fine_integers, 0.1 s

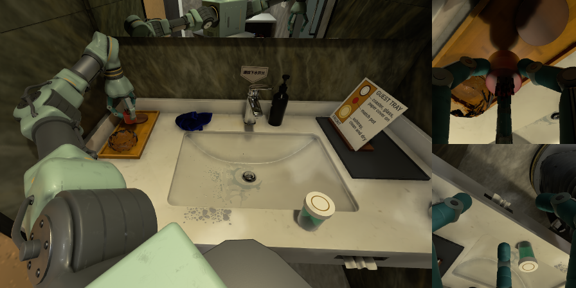R 458 -203 215, 1 0 -100, -78 63 -1, 79, tips 0 -48 147, 41 23 146, -41 24 147. L 249 765 84, 0 0 -100, 84 54 0, 36, tips 0 26 146, 22 -13 146, -24 -13 146. Base. Head 48 42. Camera 80 65 497, 50 55 -67, 74 -67 0
45829,-20337,21494,-13554,28267,-107,7934,0,-4798,14655,4086,2346,14623,-4146,2402,14687,24906,76540,8429,15016,27581,22,3618,0,2550,14632,2219,-1303,14609,-2354,-1330,14644,0,0,0,8368,7317

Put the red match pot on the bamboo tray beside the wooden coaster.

45835,-20363,21494,-13555,28267,-111,8000,0,-4823,14656,4121,2356,14626,-4190,2469,14686,24916,76519,8218,15015,27579,22,2147,0,1590,14355,1251,-773,14214,-1221,-476,14144,-5,1,-1,8364,7317
